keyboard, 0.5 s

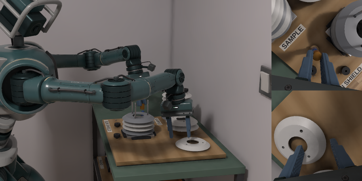R 161 524 1392, 14 99 -3, -96 14 22, 52. L 26 473 1620, 20 95 -23, -75 0 -67, 16. Base. Camera 582, 0 25 97, 100 0 0

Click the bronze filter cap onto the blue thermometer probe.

L> d3 f3 s1 e1 x16
